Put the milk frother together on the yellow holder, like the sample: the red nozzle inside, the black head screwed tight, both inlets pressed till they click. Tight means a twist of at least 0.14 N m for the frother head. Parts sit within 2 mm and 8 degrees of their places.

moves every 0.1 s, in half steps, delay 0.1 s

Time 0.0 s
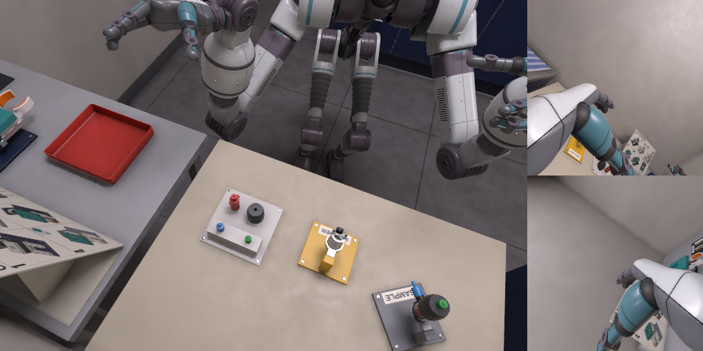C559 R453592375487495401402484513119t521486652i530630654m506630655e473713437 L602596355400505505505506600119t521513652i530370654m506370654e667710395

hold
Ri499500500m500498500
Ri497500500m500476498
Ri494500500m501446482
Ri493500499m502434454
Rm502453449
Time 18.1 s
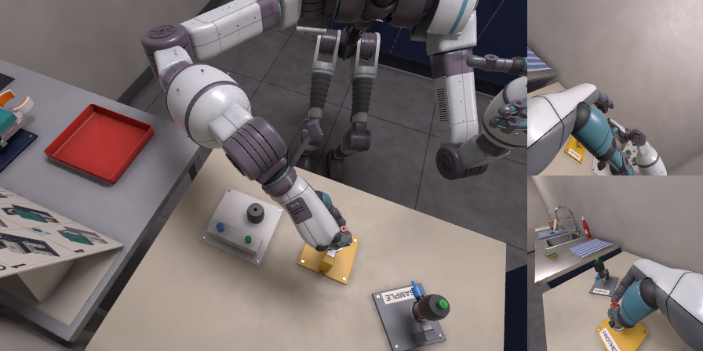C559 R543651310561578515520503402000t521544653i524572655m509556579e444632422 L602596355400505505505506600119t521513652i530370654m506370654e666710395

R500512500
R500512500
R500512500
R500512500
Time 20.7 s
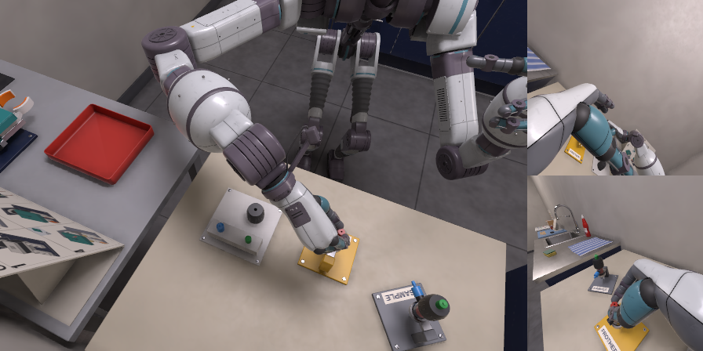C559 R543654310561578515520503402000t521543653i524572655m509556579e444635422 L602596355400505505505506600119t521513652i530370654m506370654e666710394

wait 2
R500502500
R500506500500498500500
R500508500
R500508500500498500500
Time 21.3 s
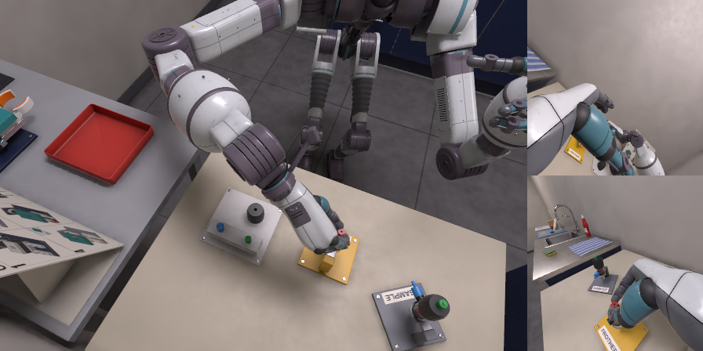C559 R543655310560578515521503402000t521543653i524572655m509556579e444635422 L602596356400505505505506600119t521513652i530370654m506370654e666710395

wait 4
R500504500
R500504500500500500500
hold
hold
R500500500
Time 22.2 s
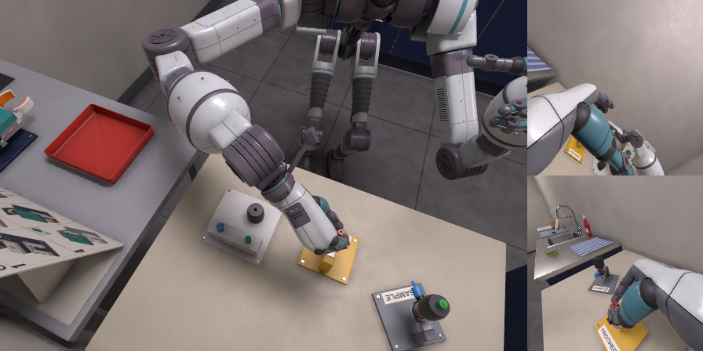C559 R543655310561578515522502402000t521543653i524572655m509556579e444635422 L602596355400505505505506600119t521513652i530370654m506370654e666710395

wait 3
R500502500t502506498i501494498
R500504500500498500500t500501500i500499500
Rt500499500i500501500
R500498500500498500500
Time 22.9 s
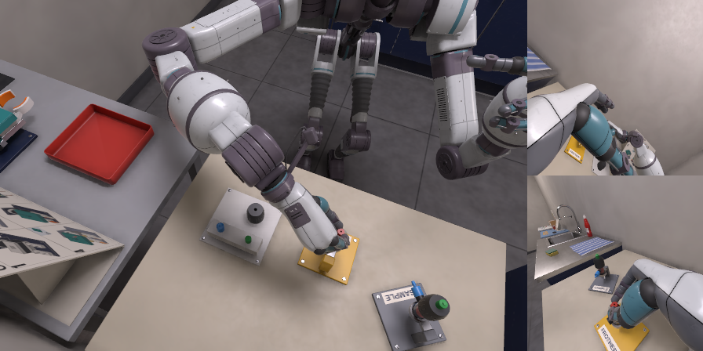C559 R543655310560578516522502403002t521542653i524572655m509556579e444636422 L602596356400505505505506600119t521513652i530370654m506370654e666710395

R496478502501498502500i500501500
R489456505501498506500t500499500i500501500
R463446520501494520500t500496500i499504500
R435454535502486532500t500491500i498509499m500500502e491446513
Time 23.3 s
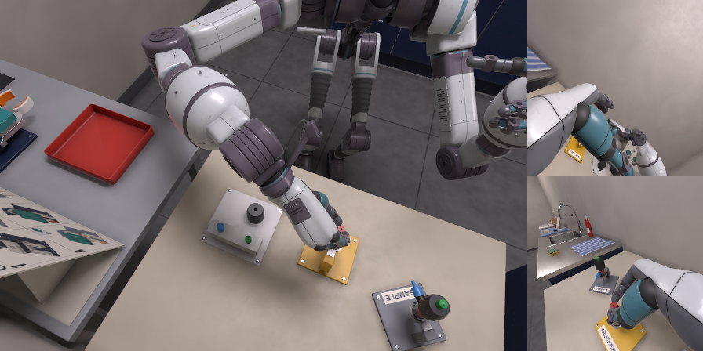C559 R539648311555582517525504403005t521540653i524576655m509556579e444632422 L602596355400505505505506600119t521513652i530370654m506370654e666710394

R416474547503482543500t500489500i498512499m500499509e487444519
R408494548504480547500t500488500i498512500m500499506e489454519
R408512548504478549500t500488500i498511500m500497506e489466519
R411522547504478549500t500489500i499510500m500498505e488470521
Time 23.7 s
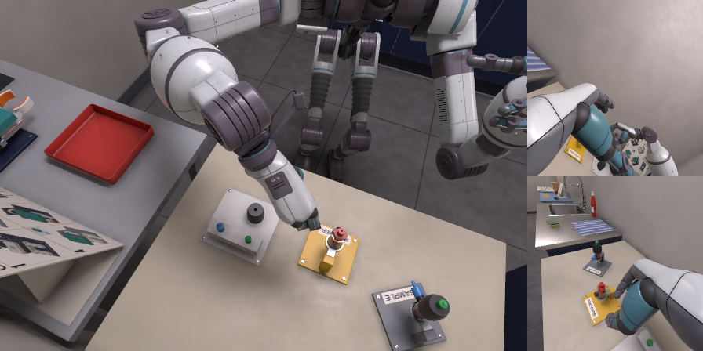C559 R520646322525594524534515407025t521526653i522590654m509554586e441622427 L602596356400505505505506600119t521513652i530370654m506370654e666710394

R414536548505478548500t500491500i499509500m500501507e488476521
R420546545505480544500i500505500
R437564535504484536500
R455574522503490525500
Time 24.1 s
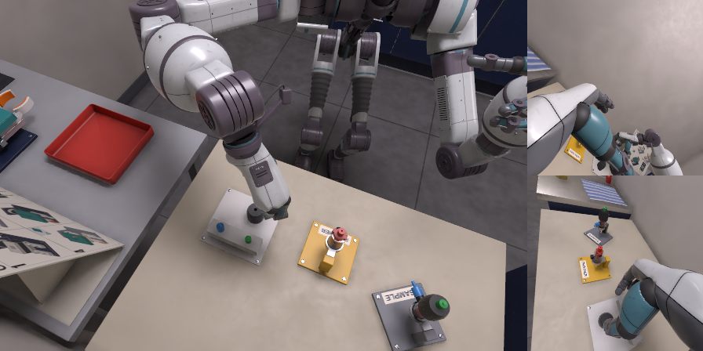C559 R502655331493596528540528413038t521518653i521598654m509555593e438620432 L602596356400505505505506600119t521513652i530370654m506370654e666710395

R478570510502494514500
R493554503
R501528502
R501510502
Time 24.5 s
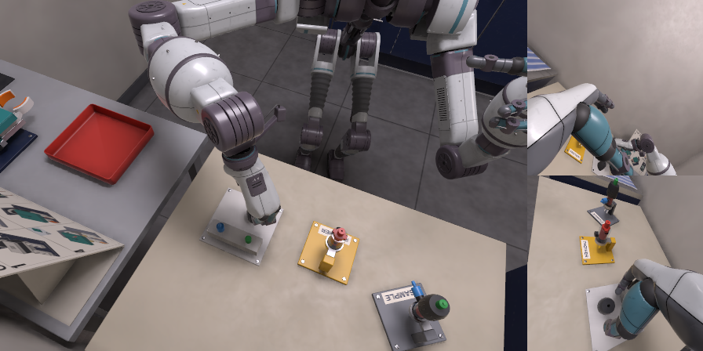C559 R499666332487595529540532414038t521518653i521598654m509555593e436624434 L602596355400505505505506600119t521513652i530370654m506370654e666710395

hold
hold
R500478500t501503500i500498500e502482499
R504452498499502498500t501507500i500495500
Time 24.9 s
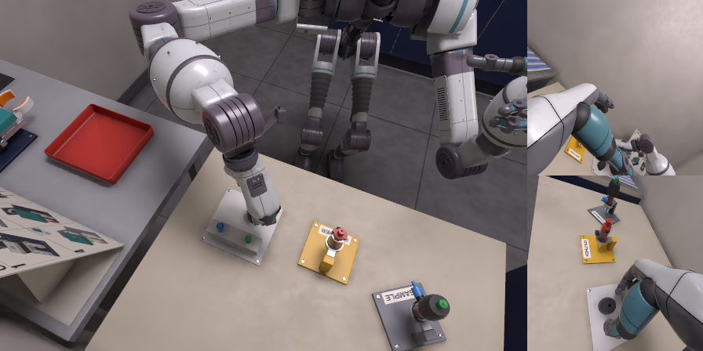C559 R499665332486595529540532414038t521518653i521598654m509555593e437623434 L601596355400505505505506600119t521513652i530370654m506370654e666710395

R516426492498506492500t500510500i500492500
R532418485497512484500t500511500i501490500
R551424473493520477500t500510500i501489500
R567438464492526469500t500501500i500497500e512492483
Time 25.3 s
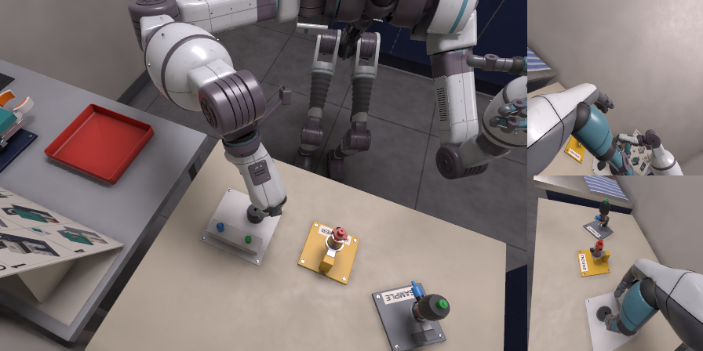C559 R506649329499596526536525410020t521530653i522587654m509555593e439619431 L602596356400505505505506600119t521513652i530370654m506370654e666710395

R578456459489530463500t500501500i500497500m500500499e509498487
R580468455490532460500t500498500i500499500m500499500e507510488
R585476455489532459500t500503500i500496500e508518485
R588484456489534459500t500504500i500496500e508520485
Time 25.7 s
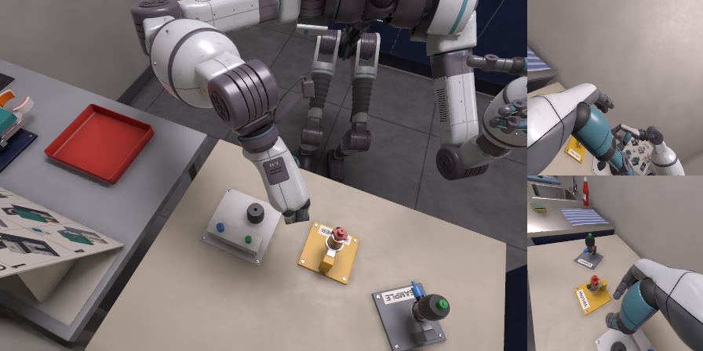C559 R524641319529594517520511403018t521531653i523584655m509554593e441620427 L602596355400505505505506600119t521513652i530370654m506370654e666710394

R588494456487534460500e506524488
R584508458488532461500t500501500e503532492
R560538472491522471500t500505499i501494499m500500498e500536496
R529560486495512485500t500501500i500500501m500501500e494534505
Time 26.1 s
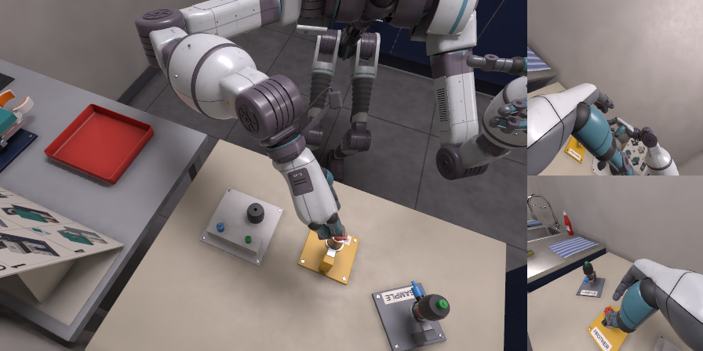C559 R541642311553585502501501400011t522535653i523580654m509554592e443625424 L602596355400505505505506600119t521513652i530370654m506370654e666710394

R507562497t500502500i500498500
R502544499t500499501i500503501
R502524499i500501500
R500512500
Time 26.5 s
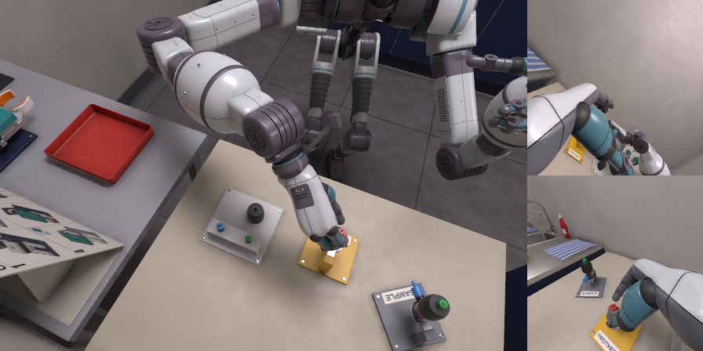C559 R542652310556583500499501400011t522536653i523580655m509555593e442630425 L601596355400506505505506600119t521513652i530370654m506370654e666710394

R500504500
hold
hold
Rt500504500i500496500
R500498500t500506500i501494500
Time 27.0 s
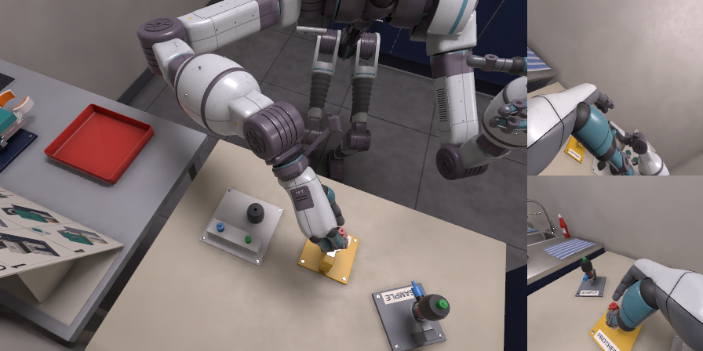C559 R542652310555583500499500400011t522536653i523580655m509555593e442630425 L602596355400505505505506600119t521513652i530370654m506370654e666710394

hold
Rt500505500i501494500
Rt499505500i500495500
Ri500494500
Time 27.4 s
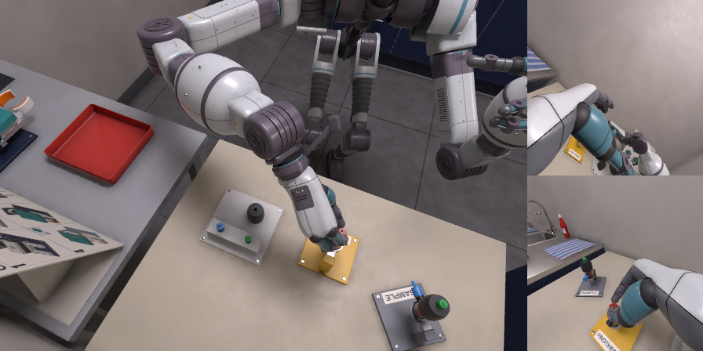C559 R542652310555583500499500400002t522542654i524573656m509555593e442630425 L602596355400505505505506600119t521513652i530370654m506370654e666710394

Rt500504498i500496498
Rt501508497i501492497m500499496
Rt502512496i502489496
Ri502489496m500500496
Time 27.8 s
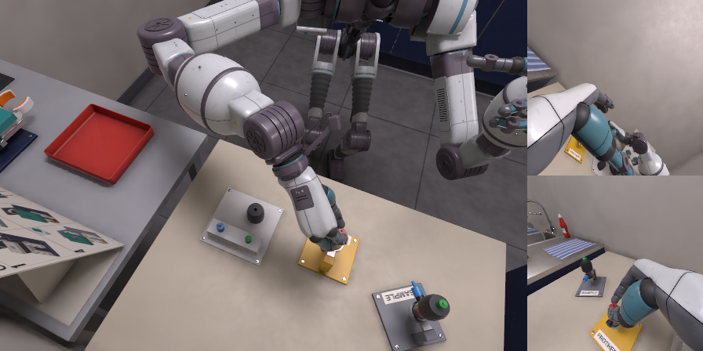C559 R542652310555583500499500400000t521543653i524572655m509554590e442630425 L602596355400505505505506600119t521513652i530370654m506370654e666710394

Rt501512497i502488496m500500496
Rm500500496
Rm500500496
hold
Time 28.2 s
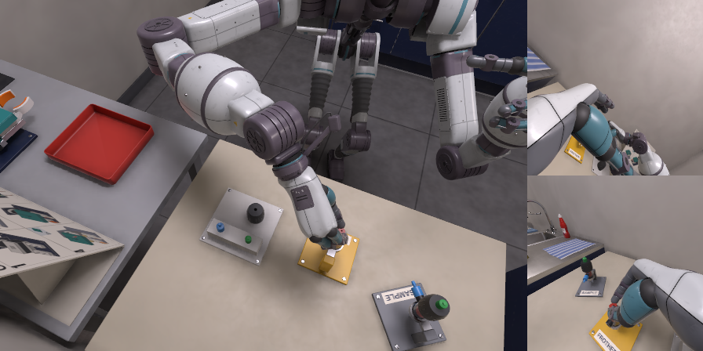C559 R542652310555583500499500400000t521543653i524572655m509554585e442630425 L602596355400505505505506600119t521513652i530370654m506370654e666710394

R500498500500492500500m500500496
R499498498500484500500
R500498496500480500500m500500496
R502500495502480499500
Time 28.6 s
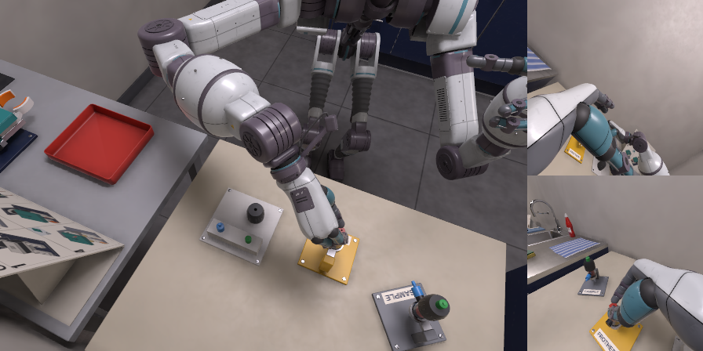C559 R542652310555583505508501400000t521543653i524572655m509554581e443631424 L602596355400505505505506600119t521513652i530370654m506370654e666710394

R503500496502480499500t502512496m500501498
R501500497500482500500e511502486
R499504498501488502500
R500506500
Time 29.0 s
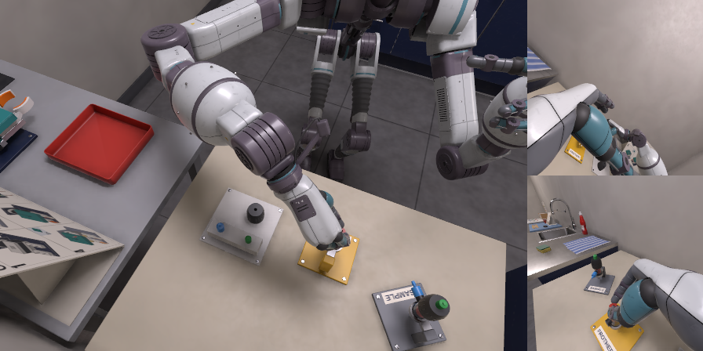C559 R542652310554583512520502402000t521543653i524572655m509555579e445632421 L602596355400505505505506600119t521513652i530370654m506370654e666710394

R500510500
R500508500
hold
R500502500
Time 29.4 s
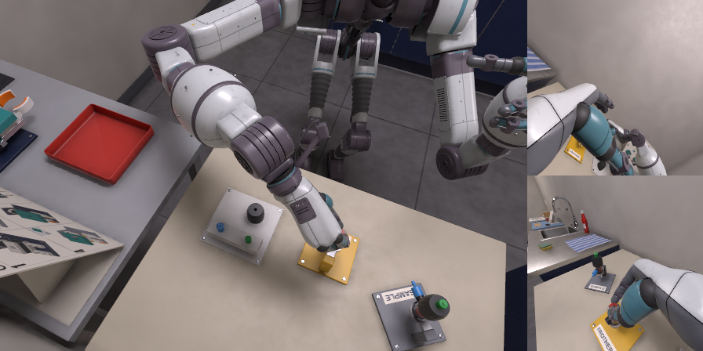C559 R542654310554583513520502402000t521543653i524572655m509555579e445633421 L602596355400505505505506600119t521513652i530370654m506370654e666710394

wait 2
Rt501509498i501492498
Rt500503499i500497499
R500498500500498500500t500499500i500500499
Ri500501500
R500500500500496500500
R500500500t500499500i500501500
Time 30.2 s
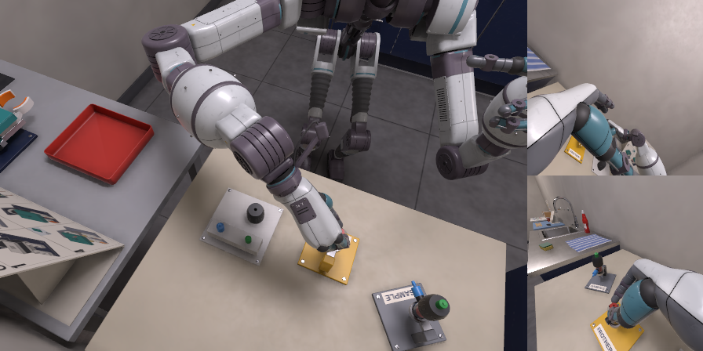C559 R542654310553584513521502402003t521541653i524574655m509555579e445633421 L602596355400505505505506600119t521513652i530370654m506370654e666710394

Rt501497500i500502500
R500494500500498500500t500493500i499507500m500499503
R496476502t500491500i499510500m500500505
R488456508500500504500t500489500i499511500m500497507
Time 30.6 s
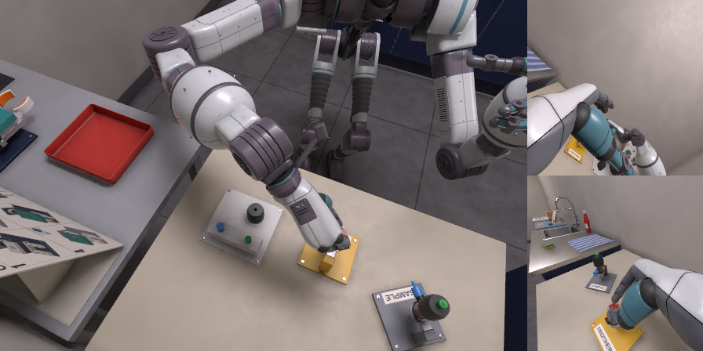C559 R542653310553583514523502403009t521537653i524578655m509555580e445632421 L602596355400505505505506600119t521513652i530370654m506370654e666710394

R460450523501496517500t500489500i498511500m500499508e491458513
R432458539504488531500t500489500i498511500m499500508e487448519
R415478545506482539500t500489500i499511500m499501506e486454522
R410500547505480544500e486468522
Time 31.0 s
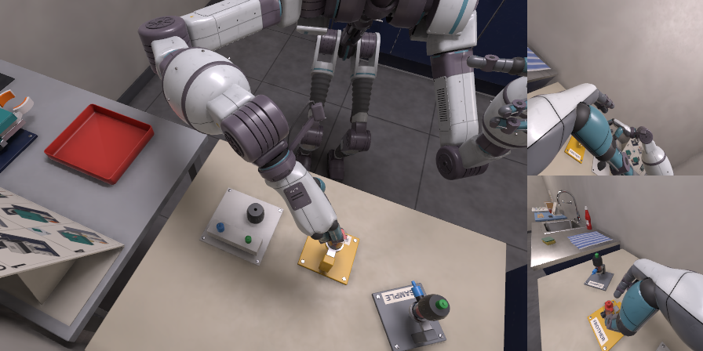C559 R532644316540590518527507404029t521523653i522593655m509554590e443624424 L602596356400505505505506600119t521513652i530370654m506370654e666710394

R407514547505478544500e486474522
R410524547507478543500e485478525
R414536548509480542500e485482525
R421550544507480539500
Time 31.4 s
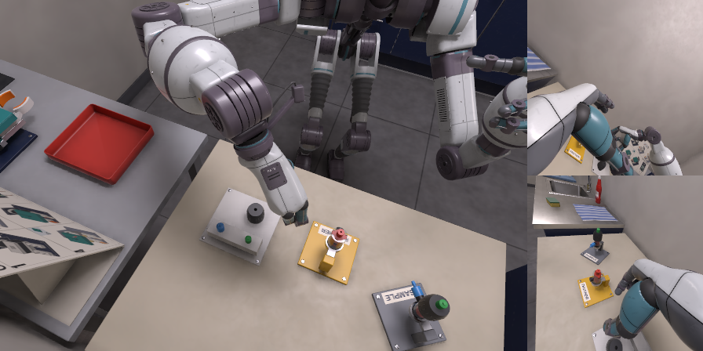C559 R512648326509597525537520409038t521518653i522598655m508554592e439619430 L602596355400505505505506600119t521513652i530370654m506370654e666709395

R438568532506484531500
R458578520503490521500
R480572509503494512500
R493554503
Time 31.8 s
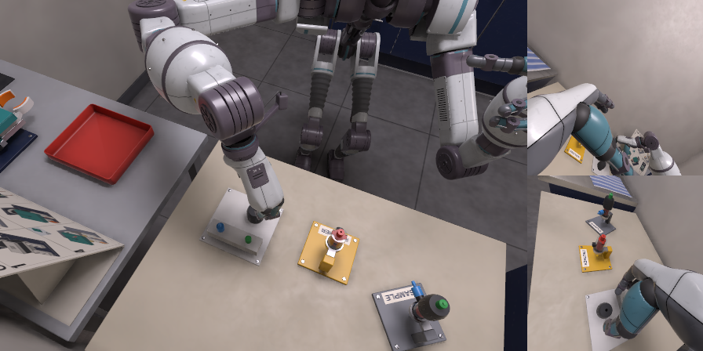C559 R500661332488595527540530414038t521518653i522598655m508554592e436623434 L601596355400505505505506600119t521513652i530370654m506370654e666710394

R500528500501500502500
hold
hold
hold
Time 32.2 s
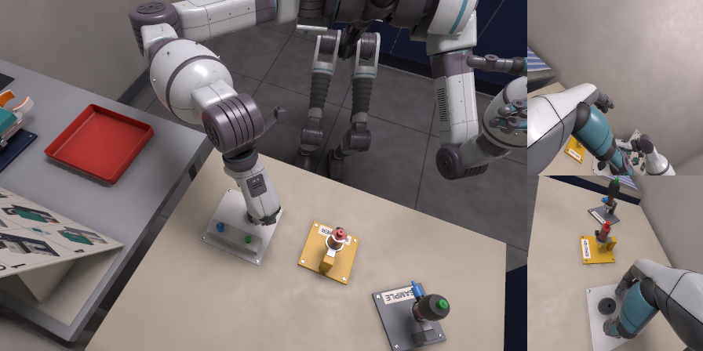C559 R499666332487595528541531414038t521518653i522598655m508554592e436625434 L602596355400505505505506600119t521513652i530370654m506370654e666710394

R500516500t500503500i500498500e496498506
R499532498t500504500i500497500
R499544498t500508499i500493499m500500498
R499546498498500501500t500501500i500498500m500501500
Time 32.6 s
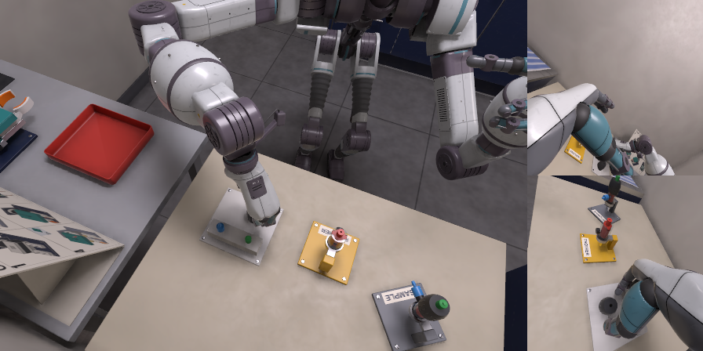C559 R499671332487595528541531414034t521521653i522596655m508554592e436626434 L602596355400505505505506600119t521513652i530370654m506370654e666710394

R500542500
R500528500i500502500
R501516502m500500501
hold
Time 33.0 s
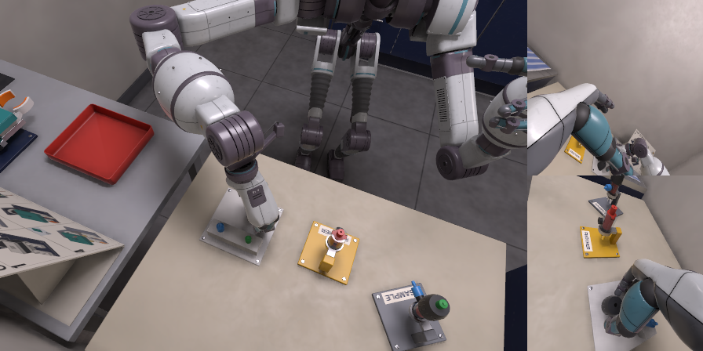C559 R499678332486595528540531414033t521521653i522595655m508555592e435629435 L602596355400505505505506600119t521513652i530370654m506370654e666710394

hold
hold
Rt500502500i500499500
Rt500505500i500496500
Rt500505500
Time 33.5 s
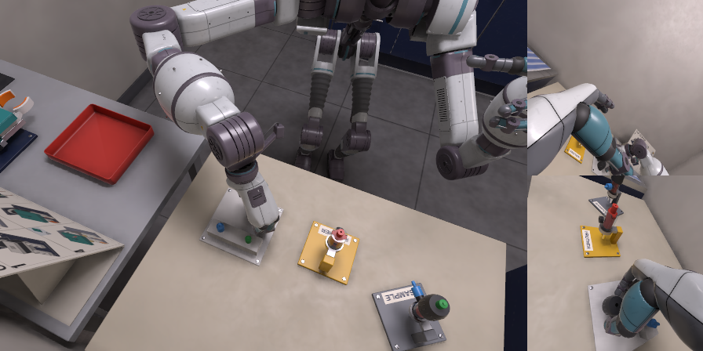C559 R499678332486595527540530414031t521523653i522594655m508554593e435629435 L602596355400505505505506600119t521513652i530370654m506370654e666710394

Rt500505500i500496500
Rt500504500i500496500
Rt500504500i500496500
Rt500499500i500499500
Rt500505499i500495499m500500499
Rt501511498i502489498m500500496
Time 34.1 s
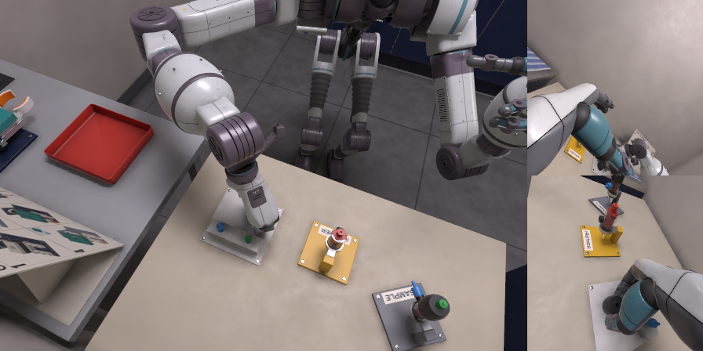C559 R499678332486595527540531414024t521527653i522589655m508554592e435629435 L602596355400505505505506600119t521513652i530370654m506370654e666710394

Rt501517497i502484497
Rt501515497m500500496
Rt501516497i502484497m500500496
Rm500500496
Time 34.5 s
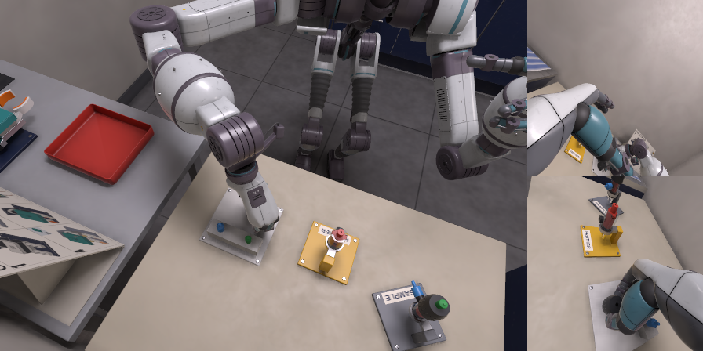C559 R499678332486595527540531414022t521529653i522588654m508555587e435629435 L602596355400505505505506600119t521513652i530370654m506370654e666710394

Rm500500496
Rt501516496m500500496
R500496500
R500480500m501500496
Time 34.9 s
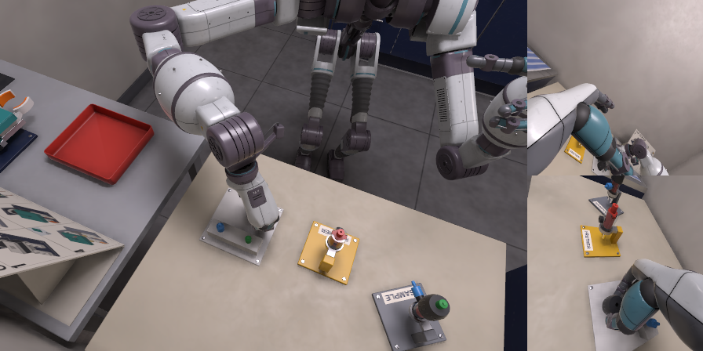C559 R499678332486595527540531414021t521530653i522588655m508555582e435629435 L602596355400505505505506600119t521513652i530370654m506370654e666710394

R500458500
R504428498500496500500e505470496
R509408496500490500500m500501499e514460482
R524396491500478500500e522458472
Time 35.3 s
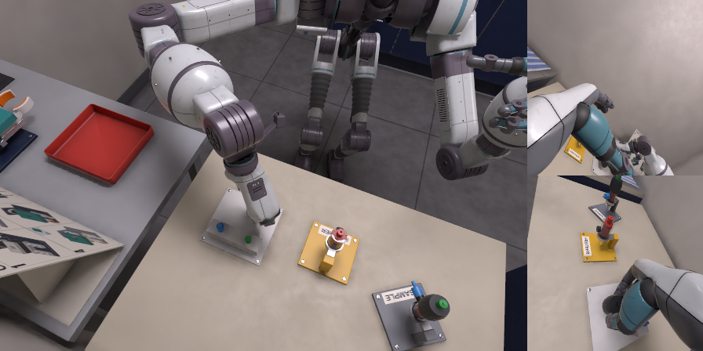C559 R500665332486595527543530415021t521530653i522588655m509555579e437623433 L601596355400505505505506600119t521513652i530370654m506370654e666710394

R539400484502464499500e533462458
R557416475502446499500e547470440
R571432468500432500500e561474424
R578456465501424502500e569484421
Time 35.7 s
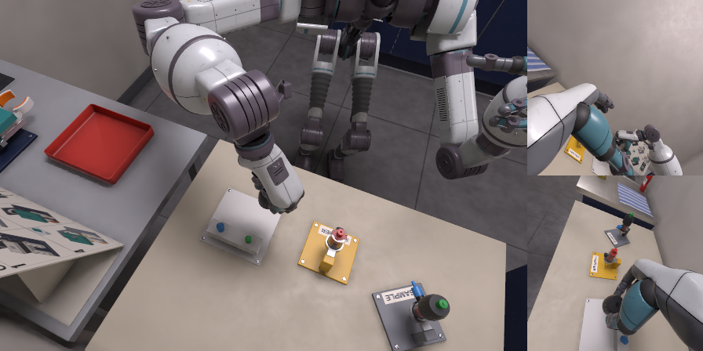C559 R510647327478595520571530436022t521530653i522588655m509556579e446617422 L601596356400505505505506600119t521513652i530370654m506370654e666710395

R580468464501422502500e574486423
R579484467500422500500e577496424
R579486467500422500500e581496428
R578494467500422500500e586494430
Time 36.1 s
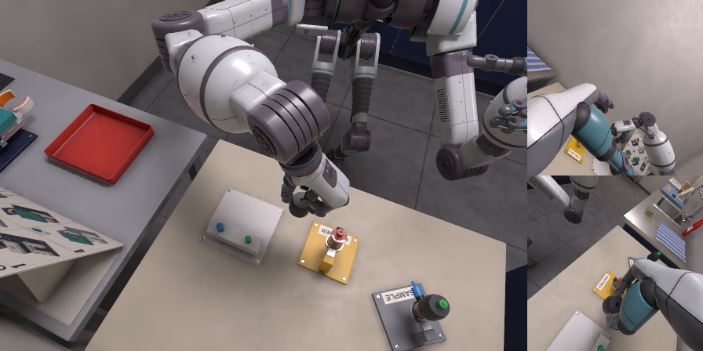C559 R526642319470595505594530484022t521530653i522588655m509556579e461615406 L601596355400506505505506600119t521513652i530370654m506370654e666710394

R577496466498422501500
R571506468498428501500
R564518472501436502500
R542528480501456502500
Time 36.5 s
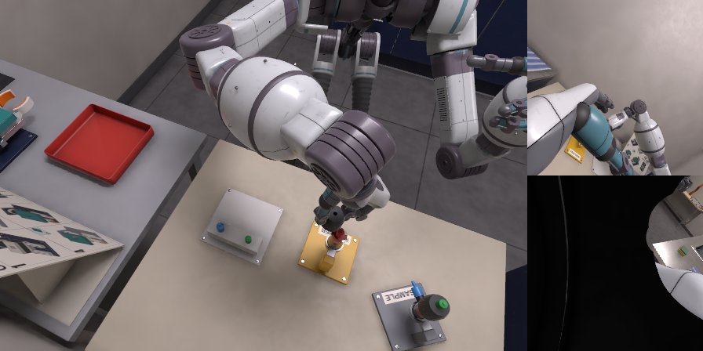C559 R541643312472595489590530533022t521530653i522588655m509556579e479615394 L602596355400505505505506600119t521513652i530370654m506370654e666710395

R522534490500478500500e524510484
R504524498498494501500
R500508500
hold
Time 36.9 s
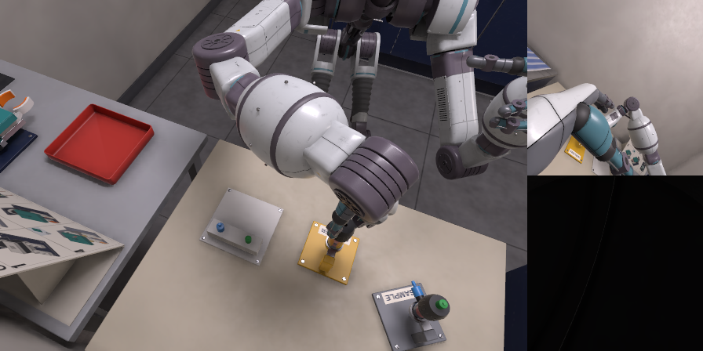C559 R544648310473595486586531542022t521530653i522588655m509556579e482617392 L601596356400506505505506600119t521513652i530370654m506370654e666710395

R502500499500500500500
hold
R498502501501500497500
R497504499503500496500
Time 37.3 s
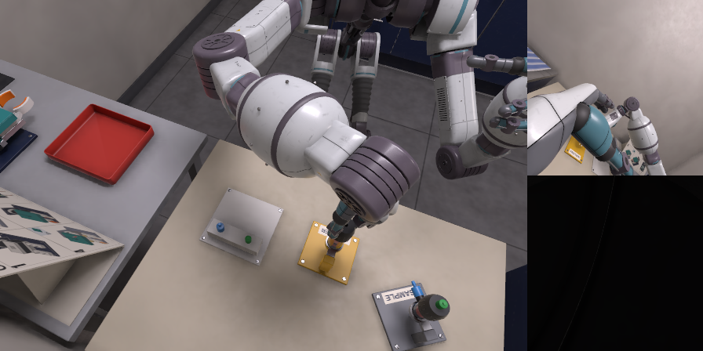C559 R544648310473595486586530542022t521530653i522588655m509556579e482617392 L602596355400505505505506600119t521513652i530370654m506370654e666710395

R498506496505500496500
R500506496505500496500
R501508497
R500510500
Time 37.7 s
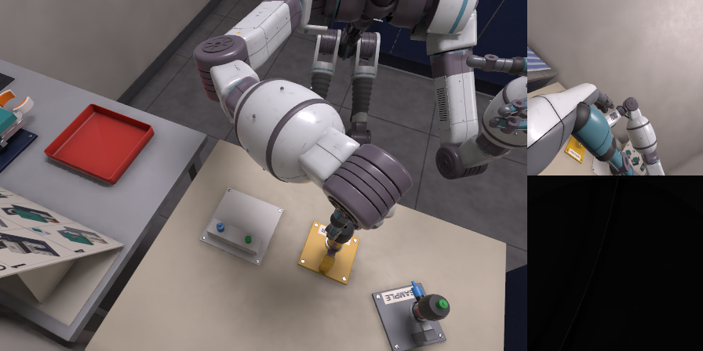C559 R544650310476596489587527543022t521530653i522588655m509556579e482619391 L602596355400505505505506600119t521513652i530370654m506370654e666710395

R498510501
R498510501t502515497
R500510500
R500510500
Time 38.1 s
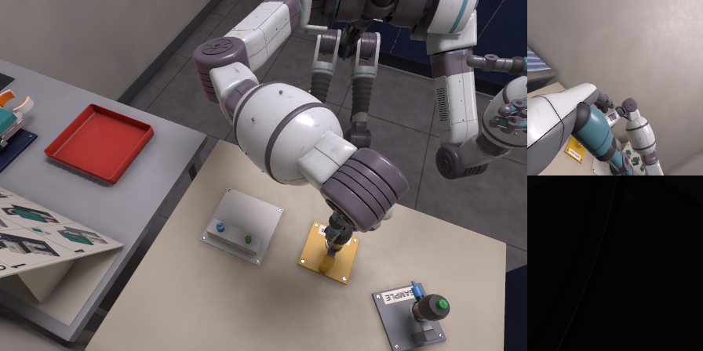C559 R544652310476596489587527542022t522529653i522588655m509556579e482620391 L601596355400505505505506600119t521513652i530370654m506370654e666710395

R500508500
R500500500
hold
hold
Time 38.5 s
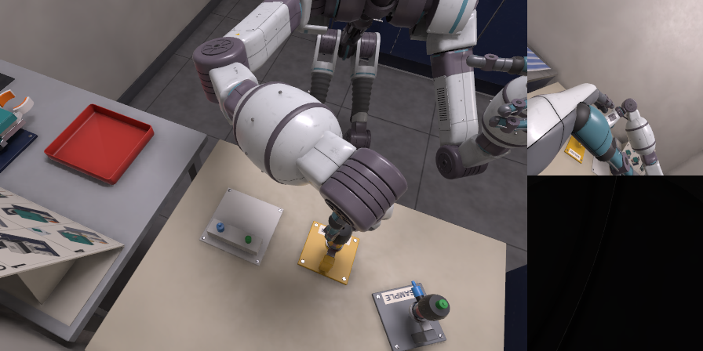C559 R544652310476596489587527542022t522529653i522588655m509556579e482620391 L602596355400505505505506600119t521513652i530370654m506370654e666710395

hold
hold
hold
hold
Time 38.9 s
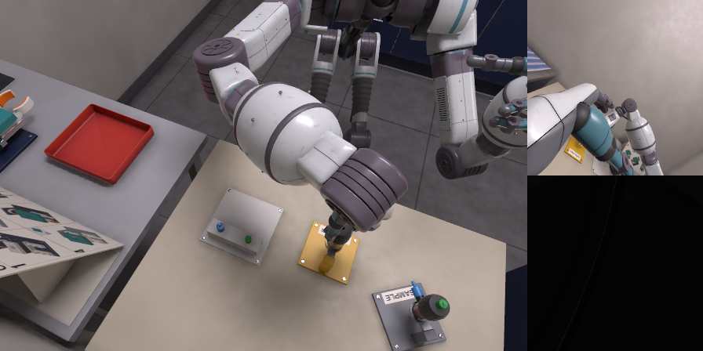C559 R544652310476596489587527542022t522529653i522588655m509556579e482620391 L602596355400505505505506600119t521513652i530370654m506370654e666710395

R502500499
R502498499
R502498499501500502500
R504496498504500503500
R504498498504500503500
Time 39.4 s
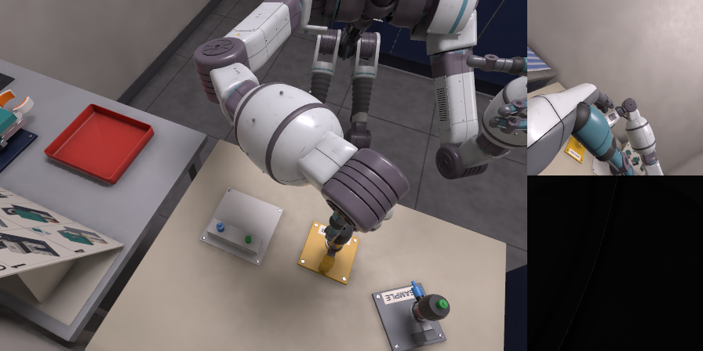C559 R544651310475596489586527543022t522529653i522588655m509556579e483620391 L601596355400505505505506600119t521513652i530370654m506370654e666710395

hold
R500500500501500502500
R498498501
hold
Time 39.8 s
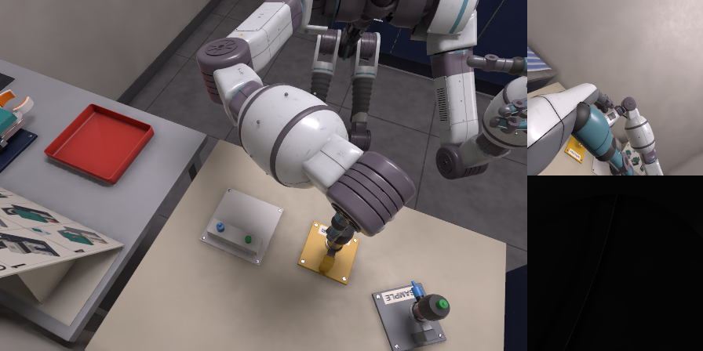C559 R544651310474596491586527543022t522529653i522588655m509556579e484619390 L601596355400505505505506600119t521513652i530370654m506370654e666710395

R500502500
R500506500
R498508501
R498508501
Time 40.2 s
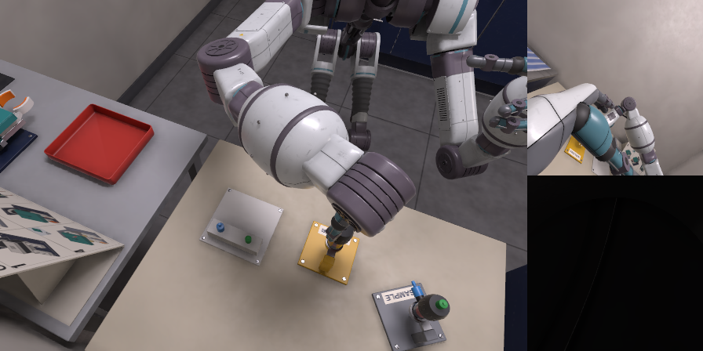C559 R544652310474596491586528543022t522529653i522588655m509556579e484620390 L602596355400505505505506600119t521513652i530370654m506370654e666710395

R498506501
hold
R499504498
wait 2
R499504498500520500500
